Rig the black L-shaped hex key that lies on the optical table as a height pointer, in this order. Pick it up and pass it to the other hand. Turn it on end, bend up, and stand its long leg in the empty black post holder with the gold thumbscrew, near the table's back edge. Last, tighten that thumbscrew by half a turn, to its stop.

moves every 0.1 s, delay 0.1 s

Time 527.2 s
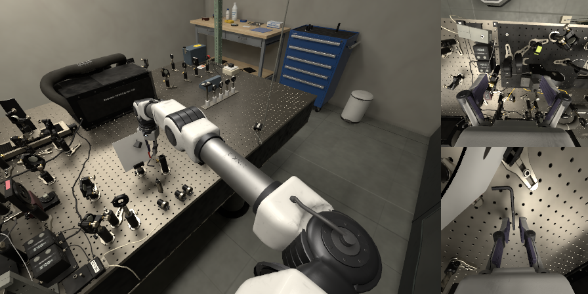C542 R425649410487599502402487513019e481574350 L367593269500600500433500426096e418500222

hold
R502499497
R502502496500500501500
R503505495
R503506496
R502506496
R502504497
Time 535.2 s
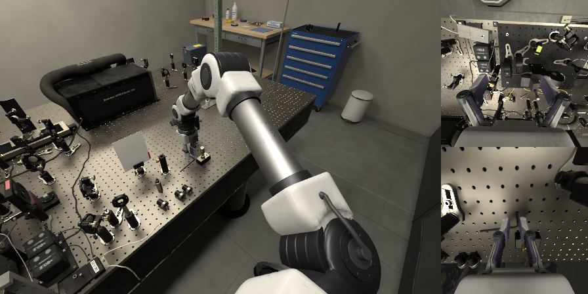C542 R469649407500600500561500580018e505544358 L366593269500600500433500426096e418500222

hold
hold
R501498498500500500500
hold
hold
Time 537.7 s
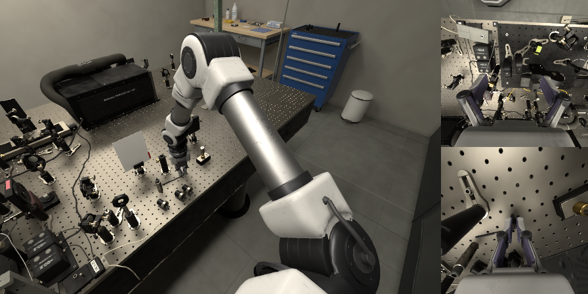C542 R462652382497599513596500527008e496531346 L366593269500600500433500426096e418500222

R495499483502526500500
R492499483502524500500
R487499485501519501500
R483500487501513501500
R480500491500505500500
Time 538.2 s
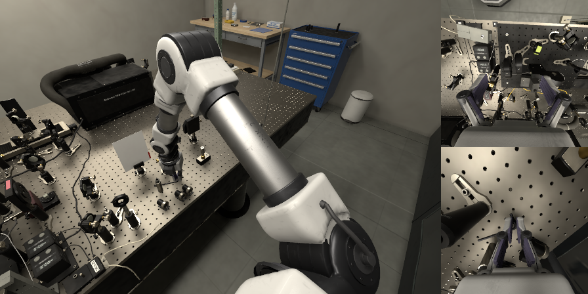C542 R457652375502599516600500491009e487530339 L366593269500600500433500426096e418500223

R479500494500498500500
R478500496500492500500
R478499497500489501500
R477499498500486501500
R477499499500484501500
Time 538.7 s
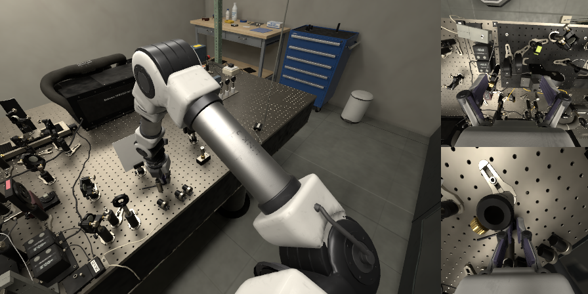C542 R446652373500599517600499504008e479533333 L366593269500600500433500426096e418500223

R478499498500482500500
R478499498500479500500
R480499497500477501500
R483500497500475501500
R488500497500476500500
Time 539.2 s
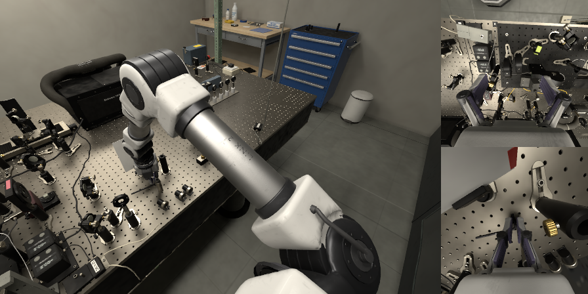C542 R435652372494599515592499539008e475536331 L367593269500600500433500426096e418500223

R491499498499478500500
R495499499499481500500
R498499500500485501500
R499499500500491501500
R500499500500497500510
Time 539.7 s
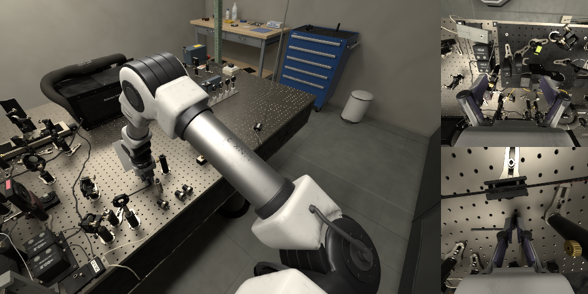C542 R432652372490599513577499564008e475537331 L367593269500600500433500426096e418500222

R500499500
R500498501
hold
hold
hold
hold
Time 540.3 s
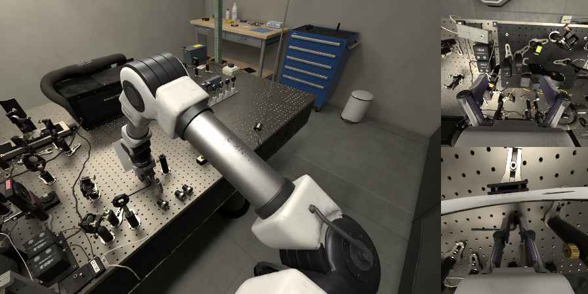C542 R432652372490599512576499565018e475537331 L367593269500600500433500426096e418500222

hold
R501498499 L501498499
R501493499e499497502 L501493499e497496503
R501485499e499489502 L501485499e497488503
R501477499e499482502 L501477499e497481502
R501472499e500478501 L502472499e498479502
R501470499e500477500 L501470499e499478501
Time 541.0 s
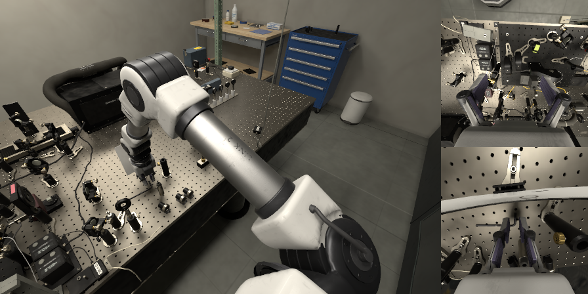C542 R432651372490599512576499565018e475538331 L367593269500600500433500426096e418501222

R501474499e500479501 L501474499e498480502
R501477499e499482502 L501477499e497481503
R501479500e499482502 L501479500e497481503
R501477500e499482502 L501478500e497481503
R501478499e499482502 L501478499e497481503
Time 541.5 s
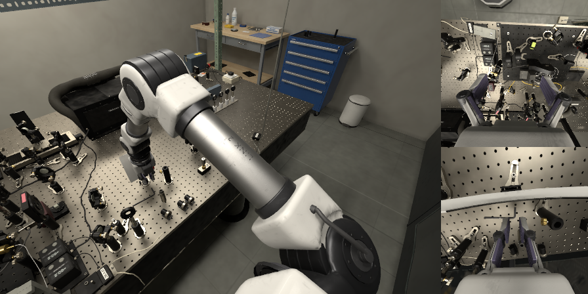C542 R432650372491599512576499565018e476536331 L367592269500600500433500426096e418499222

R501477499e499481501 L501477499e497480502
R501477499e499482502 L501477499e497480503
R501478499e499482502 L501478499e496480503
R501483499e497486503 L501483499e495482504
R501491499 L501491499e495490504
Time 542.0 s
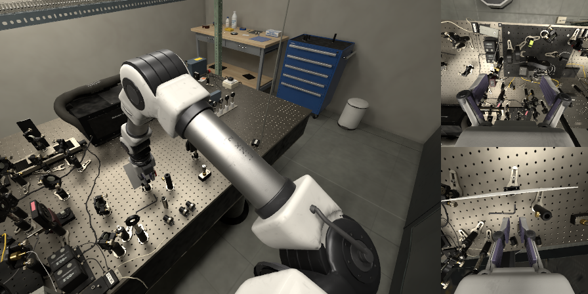C542 R432651372490599512576499565018e475537331 L367593269500600500433500426096e418499222

hold
hold
hold
hold
L502498499
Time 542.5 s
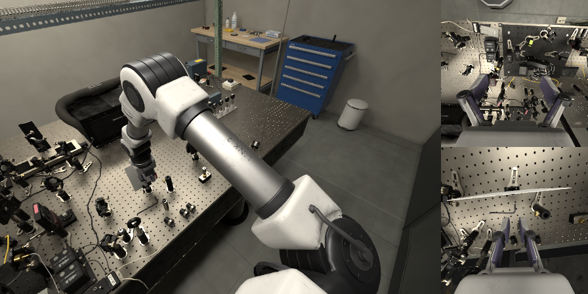C542 R432652372491599512576499565019e475537331 L367593269500600500433500426096e418500222

L502502504501498499493
L504512518503491497500
L505523533504484494487
L508531544505479492500
L510535549506477491492
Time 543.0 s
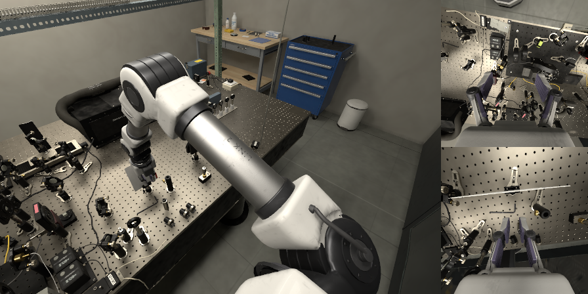C542 R432652372490599513576499565019e475537331 L368601281507600505448507415081e415506232

L513537549506476490500
L515536547506477489492
L518536545506478489500
L520536545506478488493
L522537545505478487500
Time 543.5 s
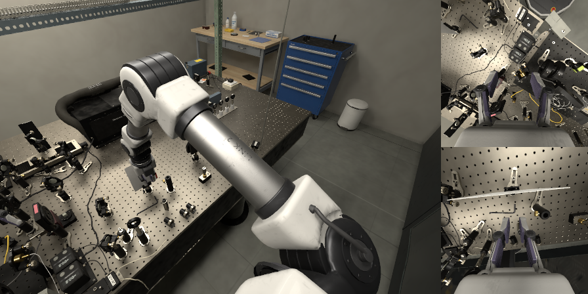C542 R432652372490599513576499565018e475537331 L376620305520596517486520403057e411523248

L523537544504479487492
L525537542504479486500
L528536541504480486493
L531536540504480485500
L532535539503480484493
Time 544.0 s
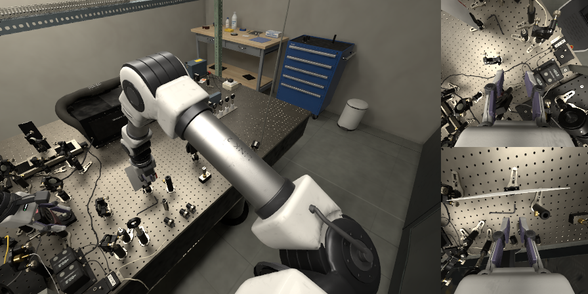C542 R432652372490599512576499565018e475537331 L387637324533590529522523405042e410539258

L534535538502480483500
L535535536502481483493
L537536535502482483500
L538535533501483483495
L540535531500484483500
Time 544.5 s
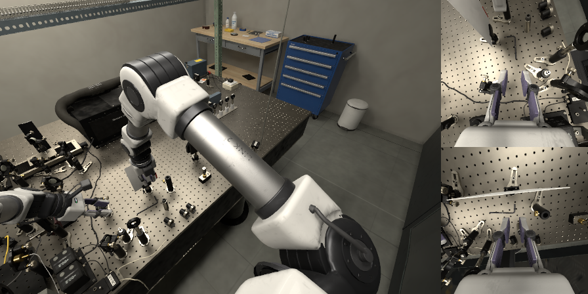C542 R432652372490599512576499565018e475537331 L406657345546577544559511420022e414566268

L538537527500486485500
L531539523501490489500
L524539517501494493500
L516533511
L511525505502498499497
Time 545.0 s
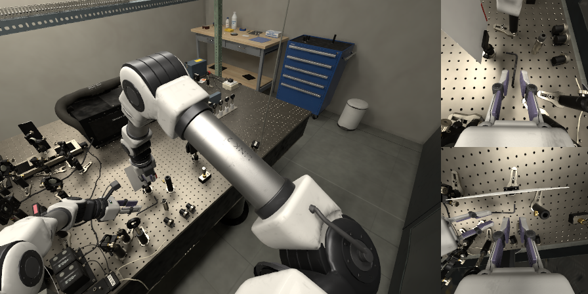C542 R432652372490599512576499565018e475537331 L420676357552569550570499429022e418593269

L505512501
L502503498501499501497
hold
hold
hold
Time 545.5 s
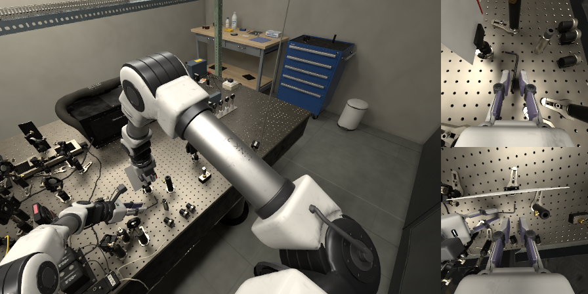C542 R432652372490599512576499565018e475537331 L421679358551569552571500430019e419597269

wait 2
L502502497
L503506497
L503507497
L502505497
L501504497
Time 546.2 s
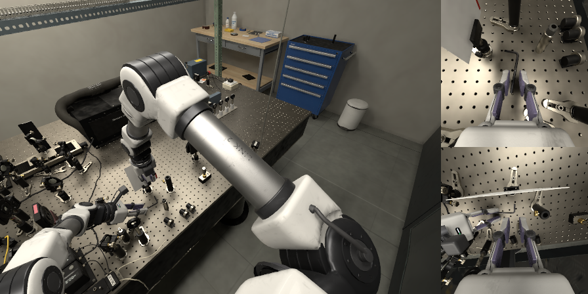C542 R432652372490599512576499565018e475537331 L421682358551569552571500430019e420602268

L501502497500499499481
hold
hold
L503500496500500500500
hold
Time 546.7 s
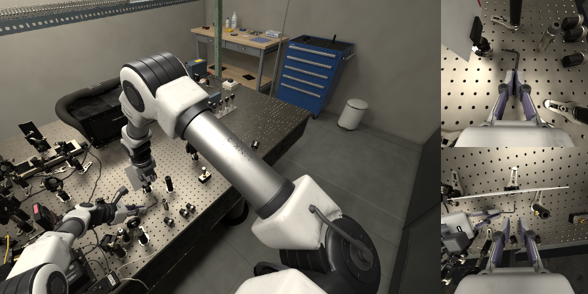C542 R432652372490599512576499565019e475537331 L421683359551568552572500430005e420605268

hold
hold
R508481499499498500500 L500488494500501500500
R515466498497495499500 L497474492499501499500
R514468490491487497500 L492456483496498493500
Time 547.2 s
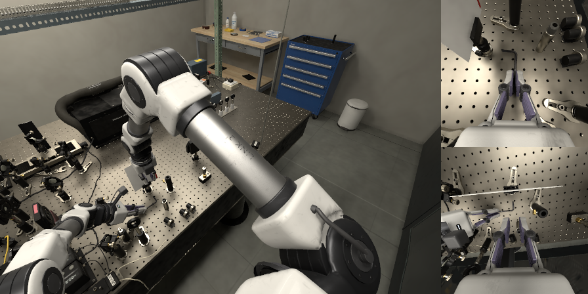C542 R435646372490599511574500567018e479531330 L420679357552568552571499430004e419597269

R509482479485478496500 L489447472492494486500
R500490472482473498500 L485444464487491478500
R494491470481472501500 L486446462483489471500
R491489470481472504500 L487448462482488467500
R490486471481473508500 L489448463482489467500
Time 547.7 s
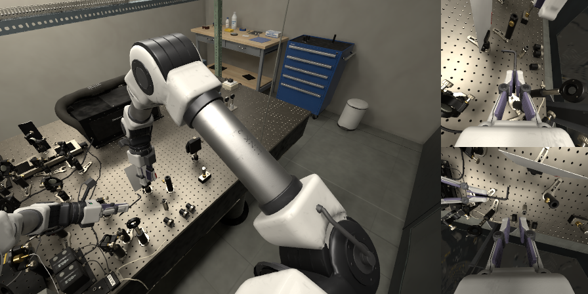C542 R435639360494598480540521589019e480531332 L413654342566556549574458448004e410569266

R489483472481474512500 L491447464482491466500
R488481473481475515500 L492446465482492466500
R486479475482476517500 L491443465483493465500
R485477477484477519503 L490442465483495465500
R485475478485478522500 L489440464484497465500
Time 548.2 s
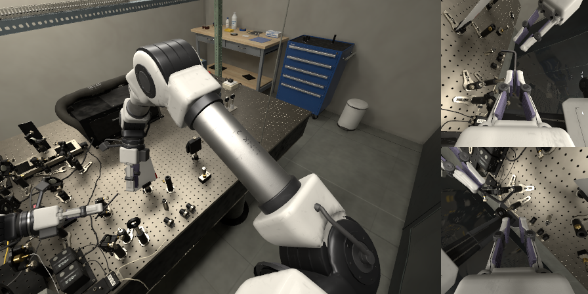C542 R428629348487585448492551585019e480533334 L408627325583527548541412477004e400555257

R486473480485479524500 L489441464485499466500
R487472482486480525500 L490446467488500470500
R487471484487481526500 L491453472490501474500
R488469486488483527500 L493462477493502479500
R489468487489484529500 L495470482495503484500
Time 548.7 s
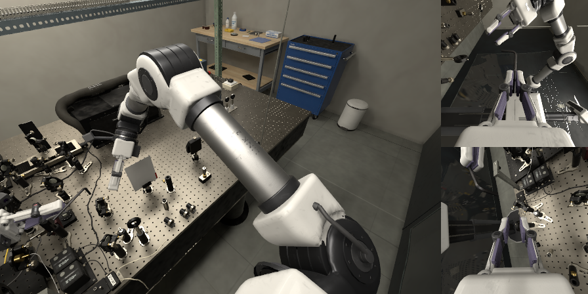C542 R422617341478565427448555565021e481535336 L404604312588498547499400496004e395547250

R490468489490485530500 L497483489497502491500
R491468491490486530500
R493469493491488529500
R495471494493490527500
R497476495494492523500
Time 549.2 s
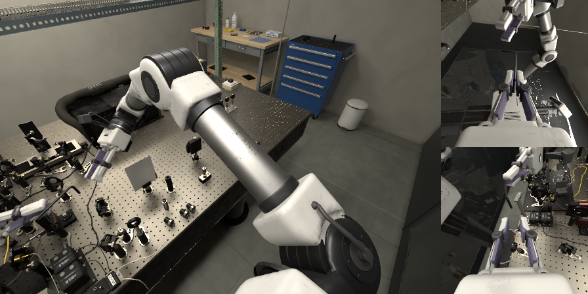C542 R417602336472540413413528541021e481537337 L402598309588490546488401500004e394545247

R498481496495494518500
R499490498497497510500
R500496499499499504500
R501499499
hold
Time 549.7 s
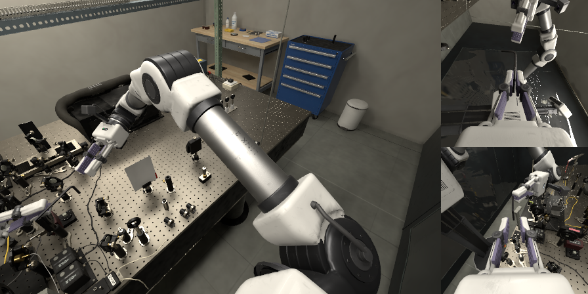C542 R416596336471530409407511534022e481538338 L403598309588490546488401500004e394545247

hold
hold
hold
L502498497
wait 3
R498503485501500501500
R496506472502500502500
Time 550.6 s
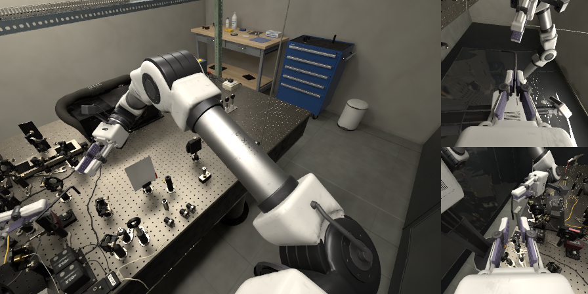C542 R416596336471530409407511534022e481538338 L403598308588490546488401500004e394544247

R495507468502500502500
R496505475
R498503485501500501500
R500501494501500500479
hold
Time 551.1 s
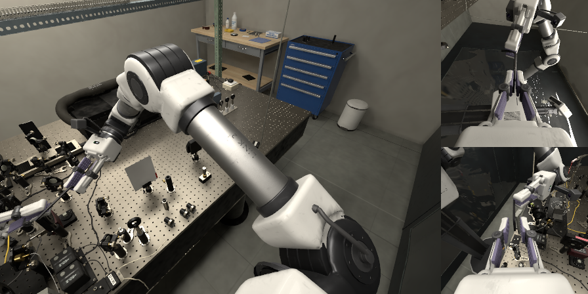C542 R413599324470531410406508534021e478534331 L403598308588489546488401500004e394544247

hold
hold
hold
hold
L501499499500500500516
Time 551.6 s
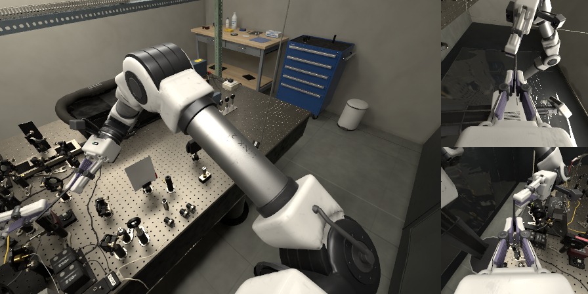C542 R413599324470531410406508534004e477534331 L403598308588489546488401500004e394544247

hold
hold
hold
hold
hold
L497500497
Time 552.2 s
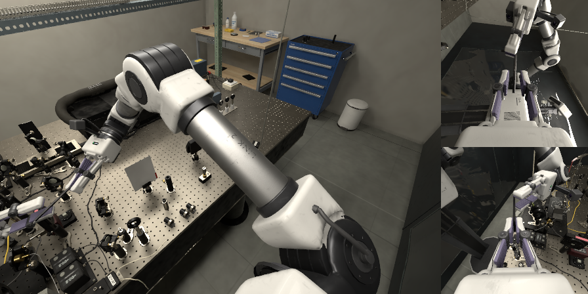C542 R413599324470531410406508534004e477534331 L403598308588489546488401500022e394544247

L490501493
R505506505505500497500 L482502489500500500504
R512518516515500490500 L475502485
R519528530524501484500 L475503485500500500507
R524532542530502481500 L480502488
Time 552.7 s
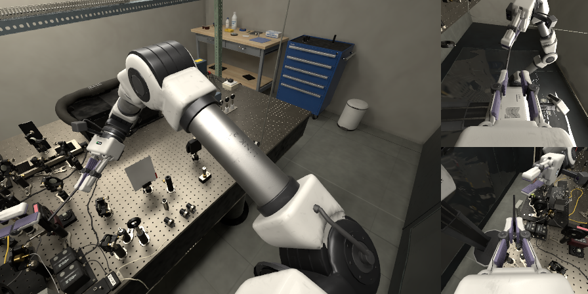C542 R417605331474549417408513536004e480532332 L393599303588489546488401500030e388548242

R527530551533503481500 L488501492
R530527558536504482500
R531524561537505483500 L501499498
R533521562537504484500
R534519560537503483500
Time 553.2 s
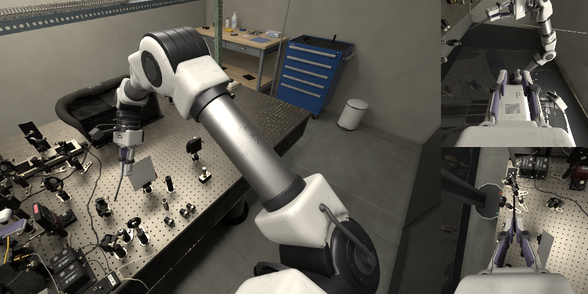C542 R431619359491591460415514551004e485527334 L390600301588490546488401500030e386549240

R536519557537503483500
R534518553536502484500
R531516550535499486500
R522518537528497490500
R512524520518498495500
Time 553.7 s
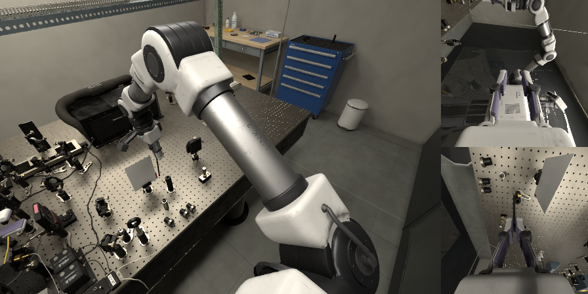C542 R445628384512599511418504557004e486526334 L390600301588490546488401500030e386550240

R505523506508499498500
R502513500
R501503499
hold
hold
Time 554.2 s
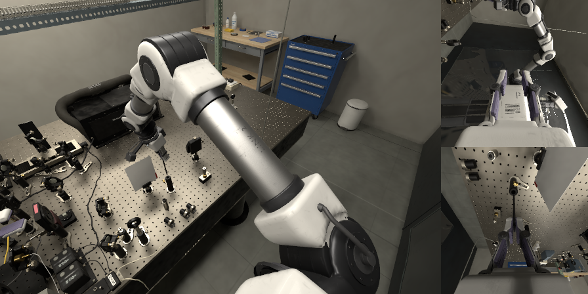C542 R447635387515597521417500556004e483530334 L390600301588490546488401500030e386549240

L501499499
R501500499
R501504499
R501508500499500501500
R501513500
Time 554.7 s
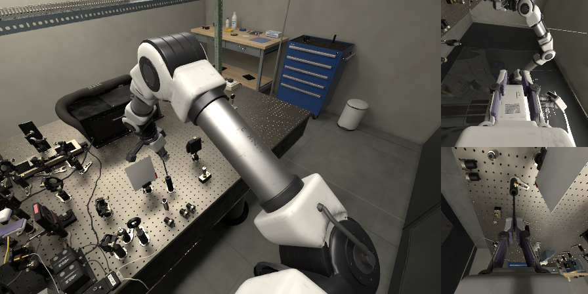C542 R447637387514597521417500556004e483531335 L390600301588489546488401500030e386550240

R501517499
R501523499
R501528499
R501530499
R501528499
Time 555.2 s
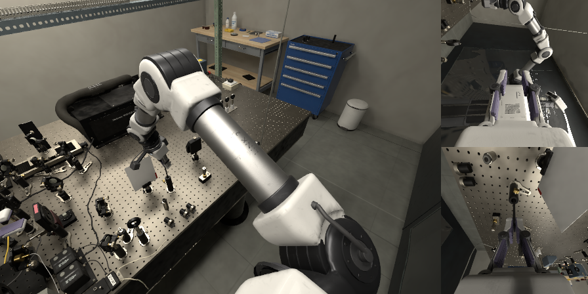C542 R447649387514597520418500557004e480539338 L390600301588490546488401500030e386550240

R501523499
R501519498
R501513498
R501508499
R501504499
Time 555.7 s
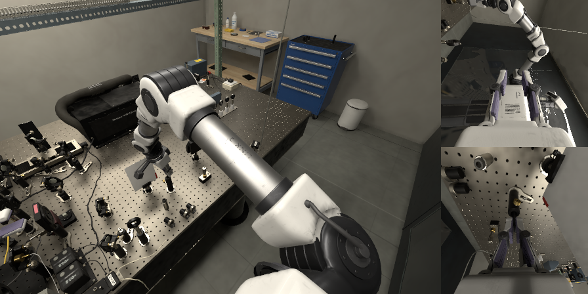C542 R447658387514597520417500557004e478545339 L390600301588490546488401500030e386550240

R501503499
hold
hold
R502500499500500500514
hold
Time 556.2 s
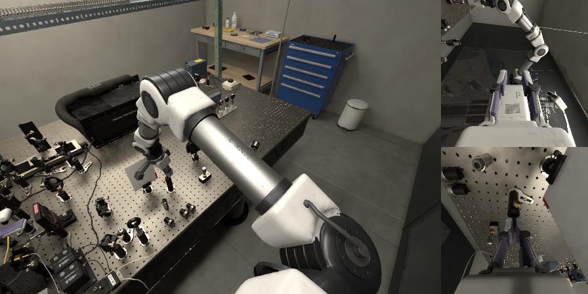C542 R447659387514597520417500556005e478546340 L389600301588490546488401500030e386550240

hold
hold
R501496499
R499482498500501500500
R496470495501505500504
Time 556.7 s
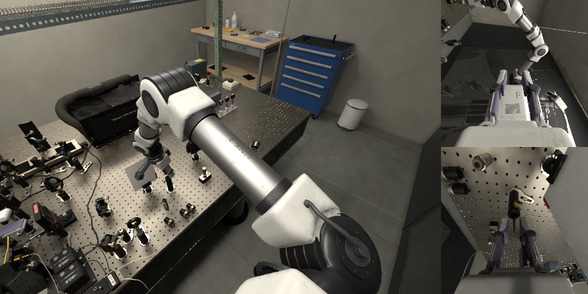C542 R447657387514597520418500557020e478545339 L390600301588490546488401500030e386550240

R485478486502516500500
R476499478502526501504
R477521480501524501500
R487532488501517501500
R498532497500509500500
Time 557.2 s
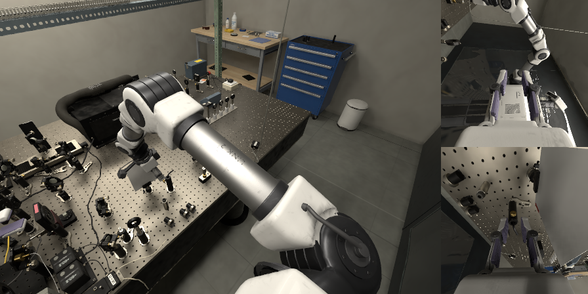C542 R439658380520596518440498580025e471550334 L390600301588489546488401500030e386550240

R504525501
R506513501
hold
hold
hold
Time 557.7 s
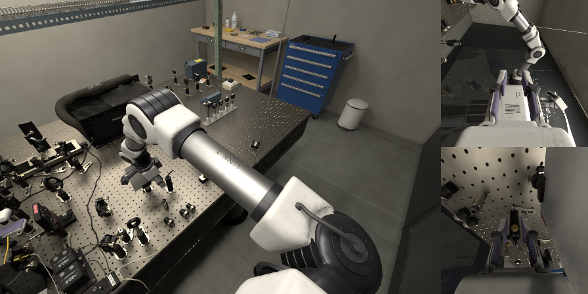C542 R439665380520597517442498582025e470555335 L390599301588490546488401500030e386549240

hold
R501500500500500500475
R501499500
hold
hold
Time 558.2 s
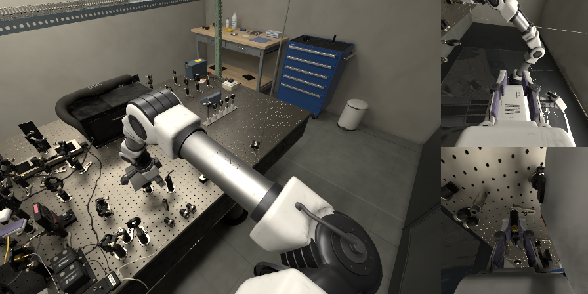C542 R439666380520597517442498582014e470555335 L390600301588489546488401500030e386550240

R501498500504500503500
R500498499510500507500
R500498499514499509500
R500498499513499509500
R500498499511500508500
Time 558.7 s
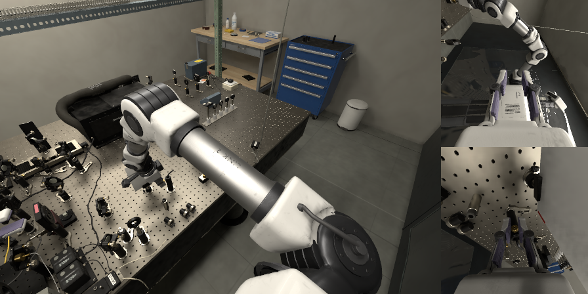C542 R439666380509594532443478579015e469550333 L389599302588489546488401500030e385550241

R500498499509500507500
R501498499508500506500
R501498499507500505500
R501498499506500504500
R501498499506500504500
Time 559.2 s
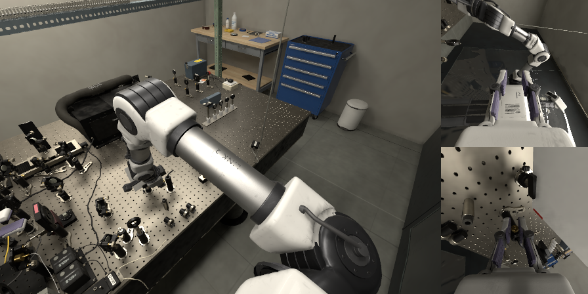C542 R439666380500589545446462576014e469548330 L389600301588489546488401500030e385550240

R501498499507500505500
R501498499507500505500
R501498499507500505500
R501499499508500505500
R500499498510500506500
